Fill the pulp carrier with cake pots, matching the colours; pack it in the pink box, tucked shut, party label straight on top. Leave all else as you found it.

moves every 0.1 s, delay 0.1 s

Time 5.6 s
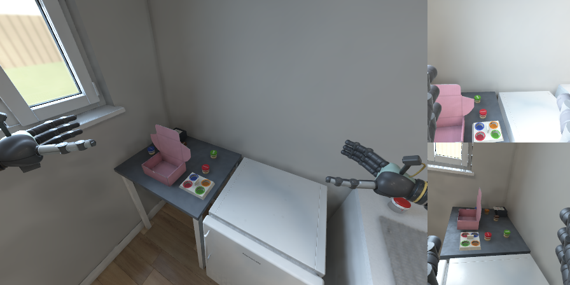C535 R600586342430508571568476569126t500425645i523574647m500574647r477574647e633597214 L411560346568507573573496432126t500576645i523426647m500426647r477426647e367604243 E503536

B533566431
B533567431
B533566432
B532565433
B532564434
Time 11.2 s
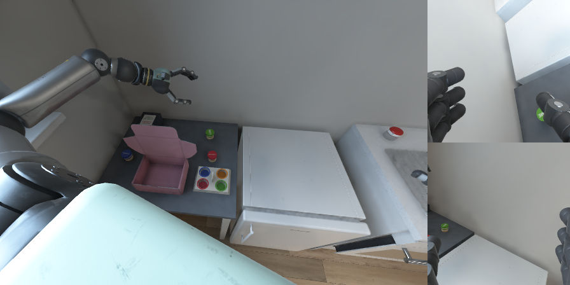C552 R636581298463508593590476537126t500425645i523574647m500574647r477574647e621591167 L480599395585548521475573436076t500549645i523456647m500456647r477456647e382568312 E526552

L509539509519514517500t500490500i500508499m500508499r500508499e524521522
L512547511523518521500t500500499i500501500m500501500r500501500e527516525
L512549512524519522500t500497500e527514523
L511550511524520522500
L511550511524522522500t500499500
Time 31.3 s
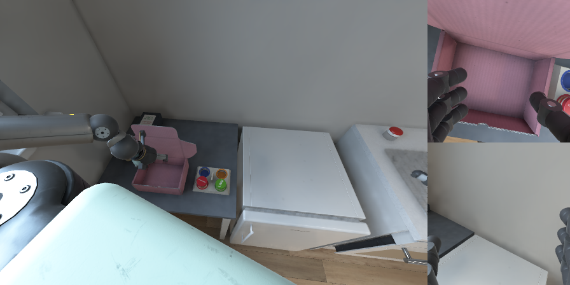C552 R636581298463508593589476537126t500425645i523574647m500574647r477574647e621591167 L434650346505593536600493505070t500544645i523457646m500457647r477458647e367554286 E526552

L451477505498495501500e491497460
L451476508498495502500e494499469
L452476511498496502500e497498478
L455476516497496502500e499498492
L458478522496496502500e500493507
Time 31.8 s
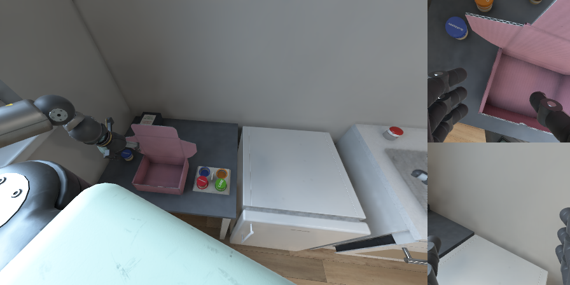C552 R636580298463508593590476537126t500425645i523574647m500574647r477574647e621591168 L408637351500595532599495514070t500544645i523457646m500457647r477458647e364552271 E526552

Re499499499 L463482532496496503500e503487524
Re500500500 L469487540496496504500e506485537
L479496546496495504500
L489505549497494504500
L498515548498492504500
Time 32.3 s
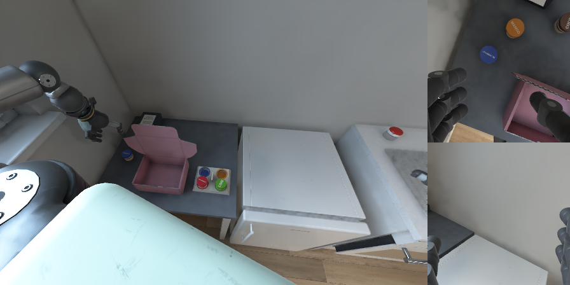C552 R636581298463508593590476537126t500425645i523574647m500574647r477574647e621591167 L392632371493597524597501522070t500544645i523457646m500457647r477458647e369549291 E526552

L505525544498489504500
L511534537500485504500
L515540532502482503500
L515544525503478502500
L514546519504474502500
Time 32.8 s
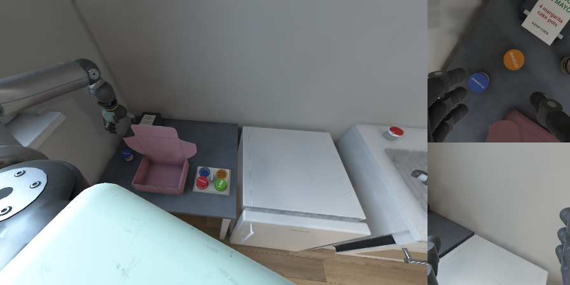C552 R636581298463508593590476537126t500425645i523574647m500574647r477574647e621591167 L396648392482597519588507547070t500544645i523457646m500457647r477458647e383556316 E526552

L511545513506470502500
L506541509507468501500
L502532505507472500500
L500520501506480500500
L499509499503489500500
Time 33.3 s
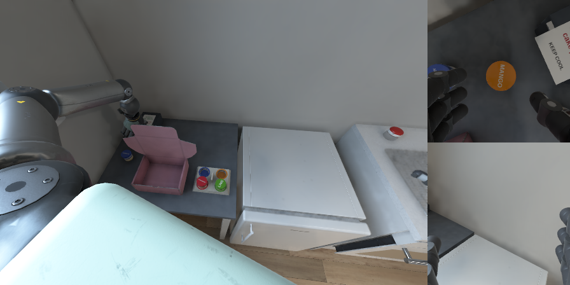C552 R636581297463508593590476537126t500425645i523574647m500574647r477574647e620591166 L399669398471594516553501585070t500544645i523457646m500457647r477458647e395565327 E526552

hold
L500499499
hold
hold
hold
L497510502t500499500i500501500r500501500
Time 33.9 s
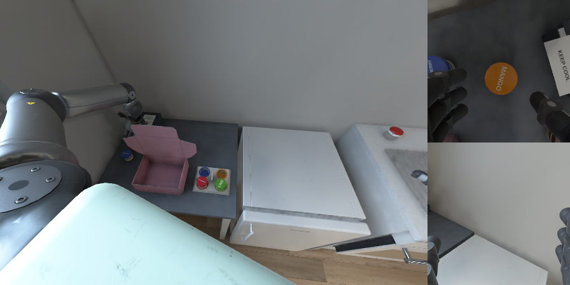C552 R636581297463508593590476537126t500425645i523574647m500574647r477574647e620591167 L399671398470594516547500588070t500544645i523457646m500457647r477458647e396566328 E526552

L494521504t500495500i500503500m500502500r500502500
L494528505t500499500i500502500m500501500r500501500
L495528504t500497500m500501500r500501500e516513508
L495525502t500501500m500501500
L496519501
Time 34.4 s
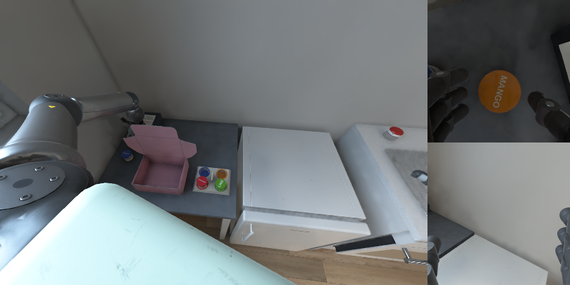C552 R636581297463508593590476537126t500425645i523574647m500574647r477574647e620591167 L396685401470594516548500588066t500542645i523459646m500458647r477459647e403573331 E526552

L498511499
L499503499
hold
hold
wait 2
L501499499
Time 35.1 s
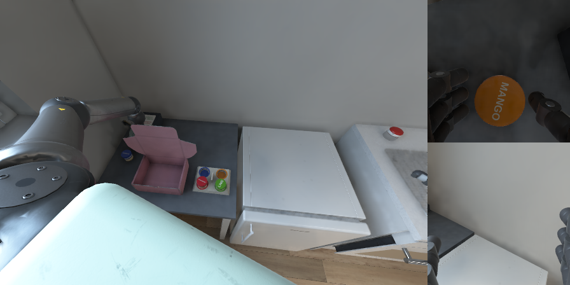C552 R636581297463508593590476537126t500425645i523574647m500574647r477574647e620591167 L396688401470594516548500588066t500543645i523459646m500458647r477459647e404575331 E526552

L501499498
hold
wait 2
Lt500496500i500504500m500503500r500504500
Lt500493500i500507500m500507500r500507500
Lt500490500i500510500m500510500r500510500
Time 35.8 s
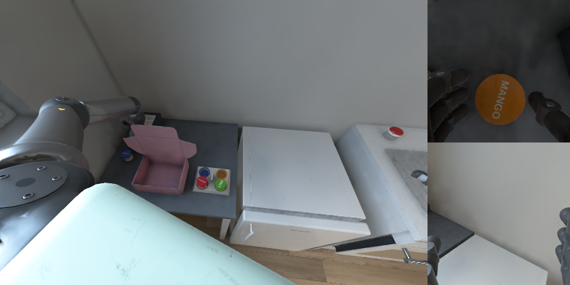C552 R636581297463508593590476537126t500425645i523574647m500574647r477574647e620591167 L396688401470594516548500588062t500540645i523462646m500461647r477461647e404575331 E526552

Lt500488500i500511500m500512500r500511500
Lt500499500i500501500m500501500r500501500
Lt500496500i500502500m500502500r500502500
Lt500495499i500501499m500503499r500501499
Lt500493499i500503499r500504499
Lt500493499i500503500m500505499
Li500503500r500503500
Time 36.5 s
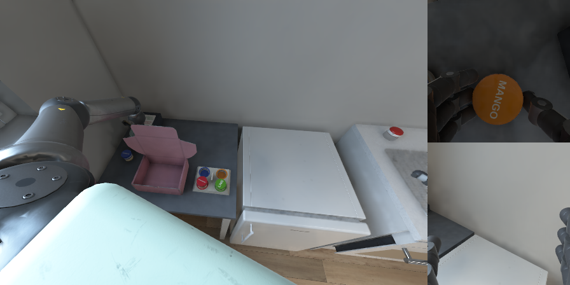C552 R636581297463508593590476537126t500425645i523574647m500574647r477574647e620591167 L396688401470594516548500588047t500531645i523471646m500466647r477471646e404575331 E526552

Lm500507499
Li500502500r500502500
Lt500495499i500502500m500508499
L501492499
L502479498
L497465496500503500500
L488455494500506500500
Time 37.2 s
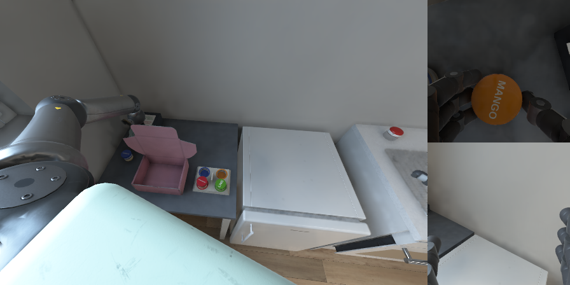C552 R636581297463508593590476537126t500425645i523574647m500574647r477574647e620591166 L396682401470594516548500588047t500531645i523473646m500467647r477473646e399570329 E526552

L481450489500508500500
L479451483499510500500
L479455476499511500500
L480458470500511500500
L482461464500512500500
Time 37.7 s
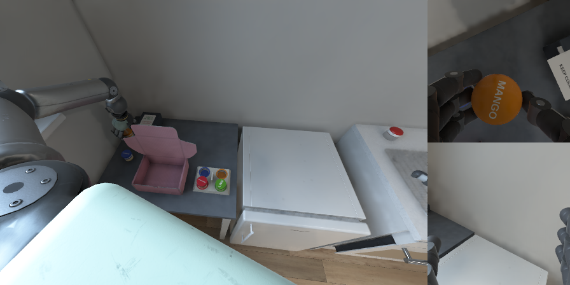C552 R636581297463508593589476537126t500425645i523574647m500574647r477574647e621591167 L387658392473594521562501578047t500531645i523473646m500467647r477473646e380556313 E526552

L485464459500513500500
L489469455500514500500
L494474452500516500500e478484446
L503482450500519500500e482489444
L515490450500521500500e488488449
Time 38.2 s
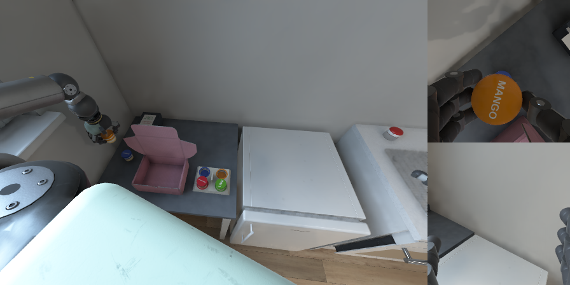C552 R636581298463508593589476537126t500425645i523574647m500574647r477574647e621591167 L381641370480594528581500558047t500531645i523473646m500467647r477473646e367546284 E526552

L528499456500522500500e493490459
L538507464500522500500
L545511474500521499500
L548515479500519499500
L549515484500517499500e501505513
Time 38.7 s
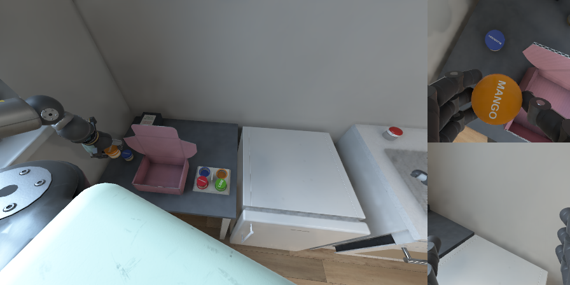C552 R636581298463508593590476537126t500425645i523574647m500574647r477574647e621591168 L399644351492594534597500522047t500531645i523473646m500467647r477473646e365543273 E526552

L551515488500516500500e503508523
L551514491500516500500e504511530
L552514492499515499500
L552513494500514499500
L552514494500514500500
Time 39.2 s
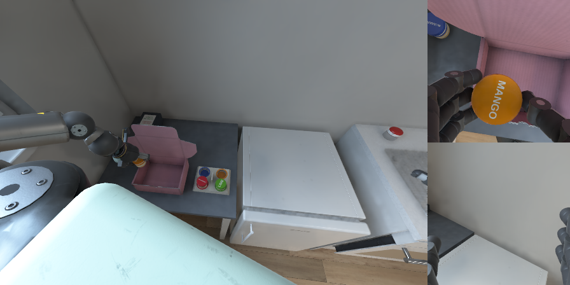C552 R636581298463508593590476537126t500425645i523574647m500574647r477574647e621591167 L427652345503594534600500493047t500531645i523473646m500467647r477473646e368548290 E526552

L552514495500514500500
L553513495499514499500
L552513495499514499500
L552513496500514500500
L552513495500515500500
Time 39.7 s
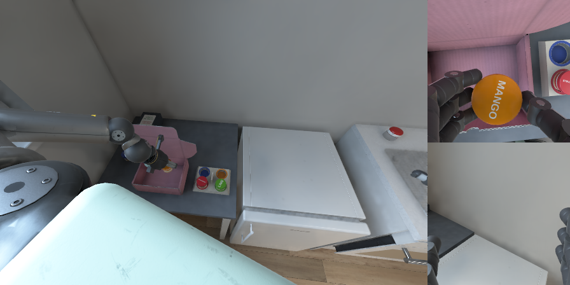C552 R636581298463508593590476537126t500425645i523574647m500574647r477574647e621591167 L456659342512594532594500467047t500531645i523473646m500467647r477473646e381558314 E526552

L552513496500515500500e539519541
L553513496500515500500e542517540
L553512497500515500500
L551512497500514499500
L551512497500514499500
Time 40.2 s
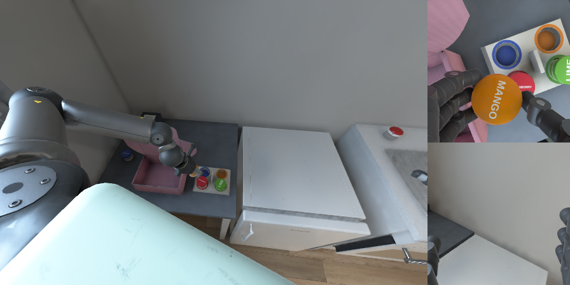C552 R636581298463508593590476537126t500425645i523574647m500574647r477574647e620591167 L484667340519594528582500442047t500531645i523473646m500467647r477473646e403568333 E526552

L544510498500513499500
L534507499500510500500
L521504499501506500500
L509501499
L500500499500501499500
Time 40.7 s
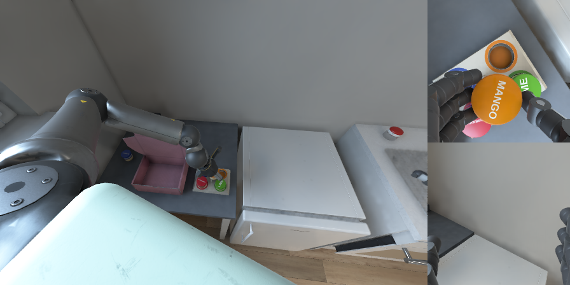C552 R636581297463508593590476537126t500425645i523574647m500574647r477574647e620591167 L503671339524594524570501428047t500531645i523473646m500467647r477473646e417574339 E526552

L498499499
hold
hold
hold
L498500500
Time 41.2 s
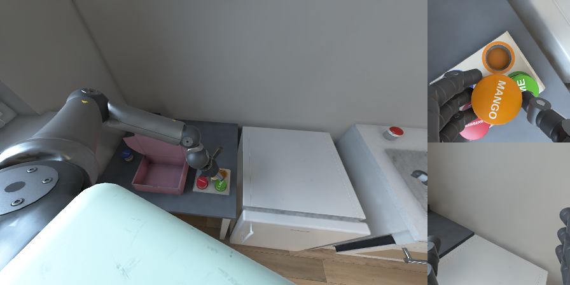C552 R636581298463508593590476537126t500425645i523574647m500574647r477574647e620591167 L503671339525594524569500428047t500531645i523473646m500467647r477473646e417574339 E526552

hold
L498499500
hold
hold
L507501507
